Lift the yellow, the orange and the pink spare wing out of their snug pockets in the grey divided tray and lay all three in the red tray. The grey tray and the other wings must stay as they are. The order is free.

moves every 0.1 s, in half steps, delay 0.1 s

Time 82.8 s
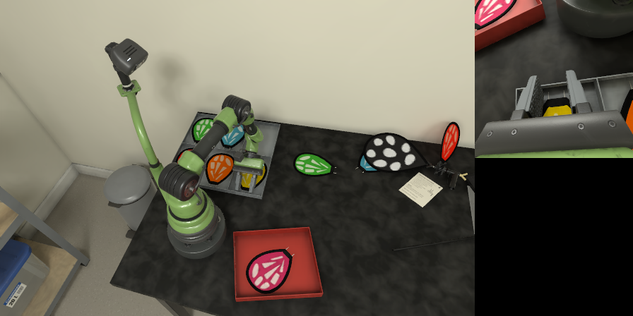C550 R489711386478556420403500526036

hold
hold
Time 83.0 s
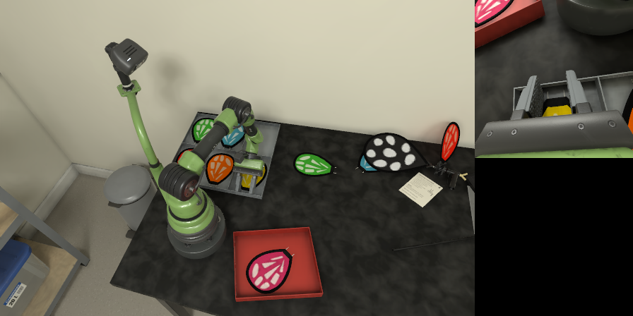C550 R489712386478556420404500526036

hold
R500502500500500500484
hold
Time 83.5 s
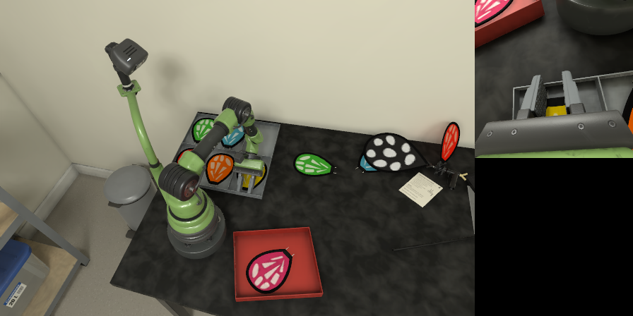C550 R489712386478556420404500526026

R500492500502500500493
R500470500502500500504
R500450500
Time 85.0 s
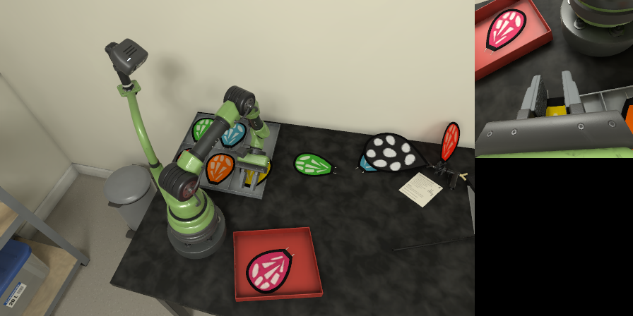C550 R492698378472556422406500534026

R532488382498530500500
R527492379498530501500
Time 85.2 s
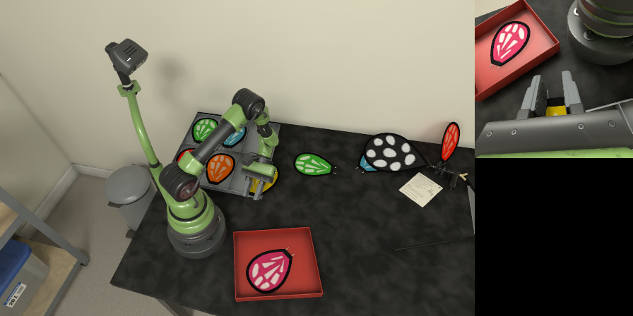C550 R495697368465556425410500543026

R521494377498530501500
R515498376498530500500
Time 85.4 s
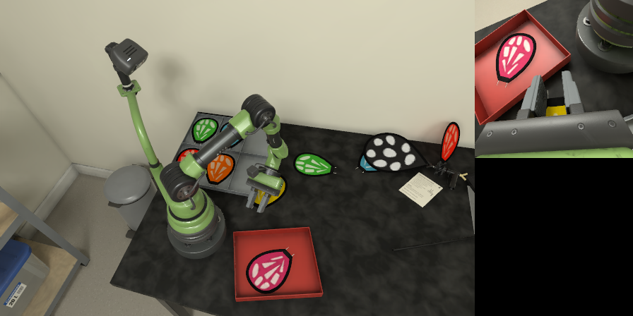C550 R497696358457555429414500551026

R511500377498530500500
R505504375498530500500
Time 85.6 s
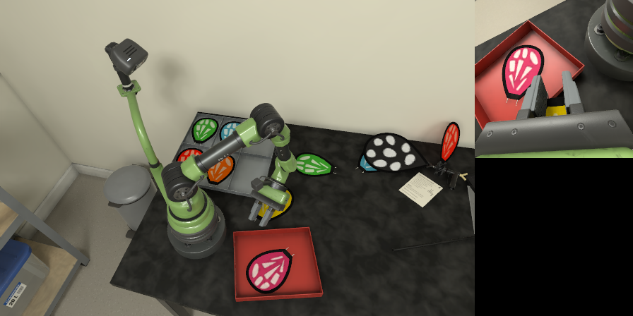C550 R498696347450555433420500559026

R501510376498530501500
R494518377498530501500
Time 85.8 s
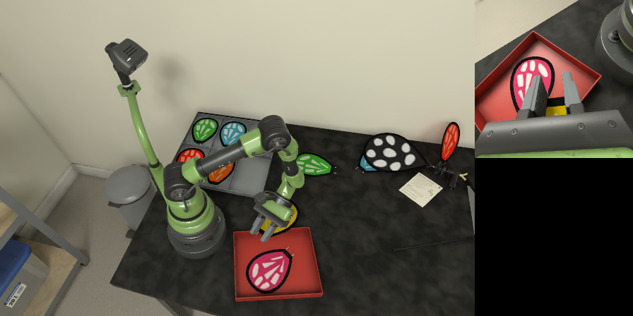C550 R499696336444555438426500567026

R490528384498528500500
R489550413500520500500
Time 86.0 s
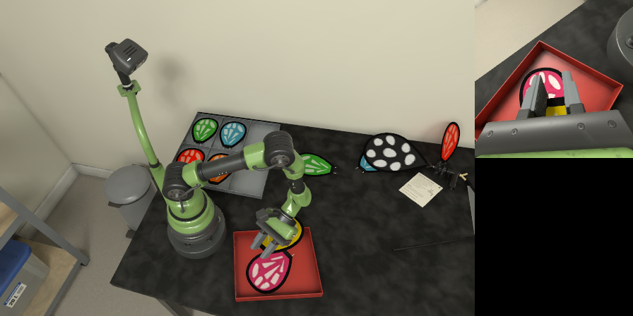C550 R498698325438554443432500574026

R493566447500512500500
R498568477
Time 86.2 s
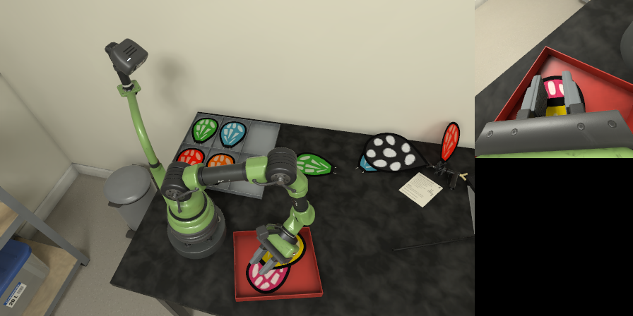C550 R497702318435555448437500578026

R500554492
R500532498
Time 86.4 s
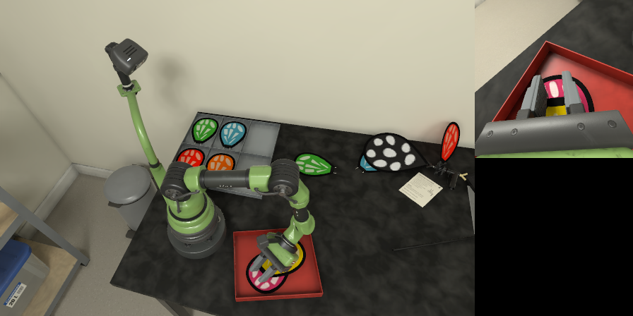C550 R497708316434554448438499579026

hold
hold
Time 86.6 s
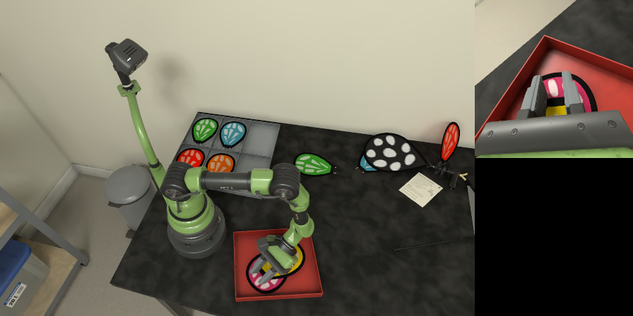C550 R497711316434554448438500579026

hold
R500500500500500500516
hold
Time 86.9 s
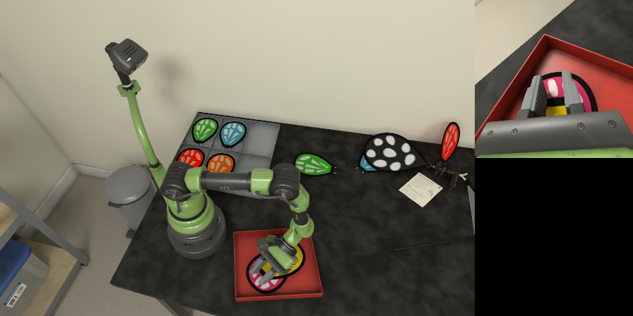C550 R497711316434555448438500579026

hold
hold
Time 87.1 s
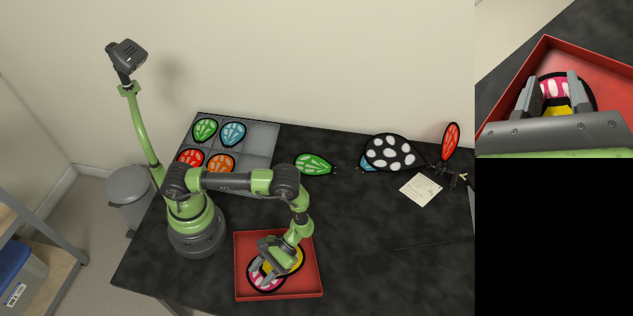C550 R497711316434555448438500579042

R500496500
R500478500
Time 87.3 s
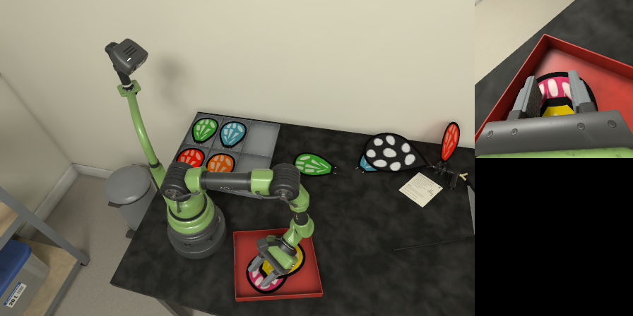C550 R497711316434555448438500579042

R500456506
R499438529500494500500
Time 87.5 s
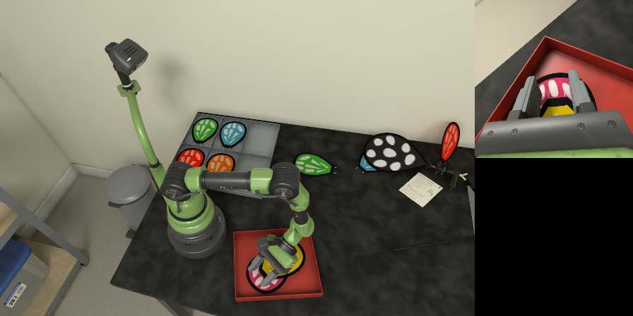C550 R497709316434555448438500579042

R497434559500488500500
R494446589500482500500
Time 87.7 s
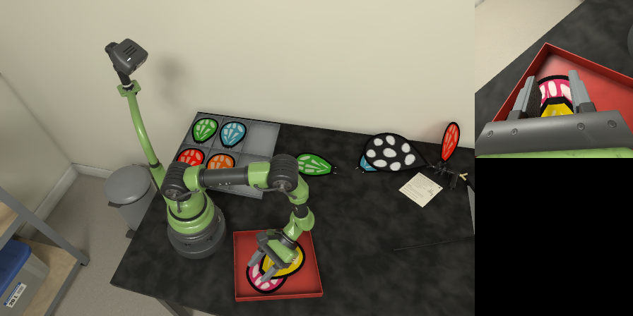C550 R497703318435555447437500577042

R488462611500478500504
R479476621500476500500
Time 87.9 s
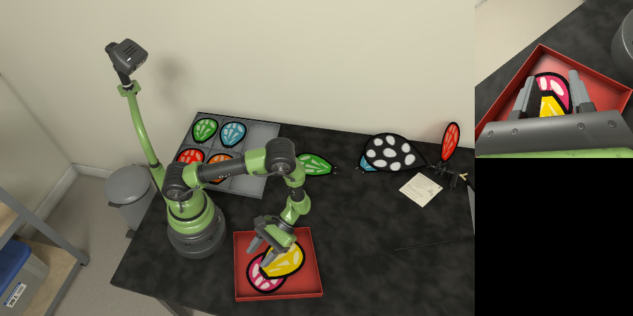C550 R496699327439555443432500573042

R473484623500476500508
R465490621500478500500
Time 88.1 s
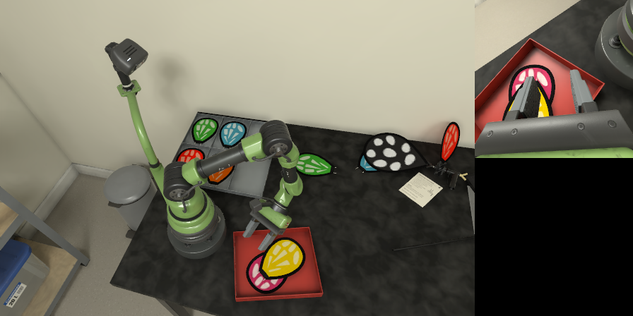C550 R495697338444555438426500568053

R459494620502478500503
R452498616502478500500
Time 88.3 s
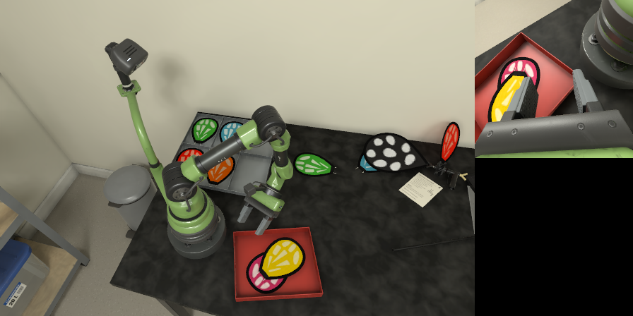C550 R492696348448555434422501562056

R446500614502476500500
R439502610502476500500
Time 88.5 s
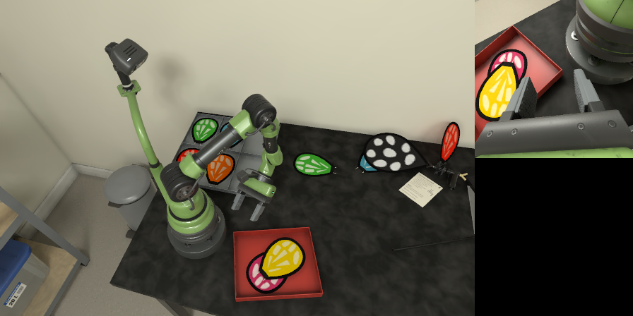C550 R488695358453555431417500556056

R433504607502476500500
R426508603502476500500
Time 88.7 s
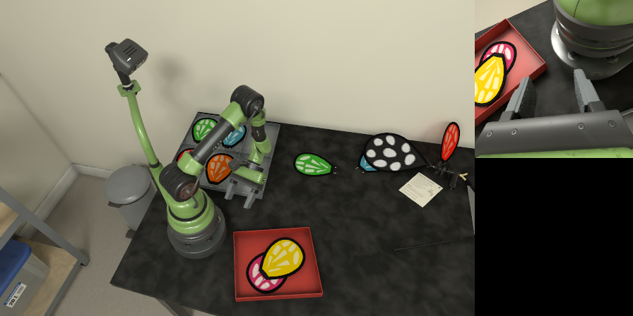C550 R482695368459555427413500549056

R423510600502476500500
R418514595502476500500
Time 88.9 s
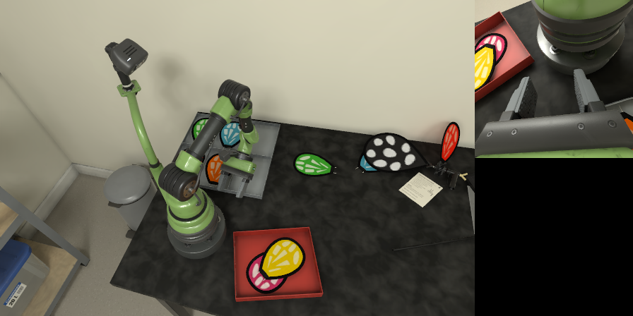C550 R476696377465555425409500542056

R418518586502476500500
R426524570502480500500
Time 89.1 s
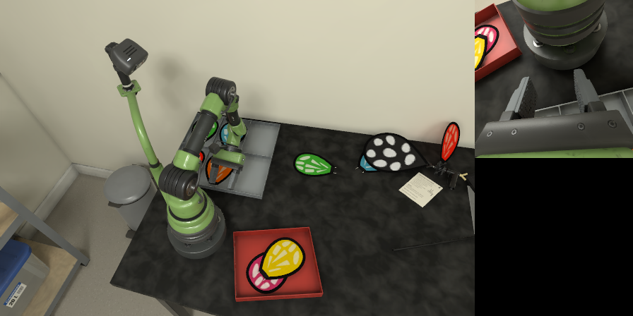C550 R469697385471556422406500535056

R443528552500484500500
R465522530
